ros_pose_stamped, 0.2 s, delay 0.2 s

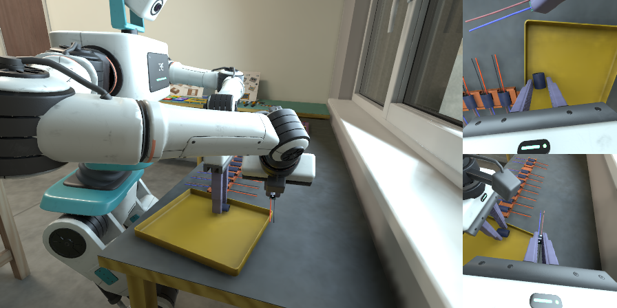R 456 -211 96, 12 69 -72, 99 -17 0, 10. L 327 -154 21, 0 0 -100, -24 -97 0, 37. Base. Camera 349 -743 378, 1 94 -34, 100 1 3
right_pose: {position: {x: 0.4557, y: -0.2110, z: 0.0957}, orientation: {x: -0.709, y: -0.597, z: -0.286, w: 0.243}}
right_gripper: {position: 0.0101}
left_pose: {position: {x: 0.3267, y: -0.1542, z: 0.0208}, orientation: {x: 0.993, y: -0.120, z: -0.002, w: 0.001}}
left_gripper: {position: 0.0373}
base: {forward: 0.0000, left: 0.0000, turn_left: 0.000}

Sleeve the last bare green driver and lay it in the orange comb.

right_gripper: {position: 0.0073}
left_pose: {position: {x: 0.3268, y: -0.1544, z: 0.0209}, orientation: {x: 0.992, y: -0.124, z: -0.002, w: 0.001}}
left_gripper: {position: 0.0283}
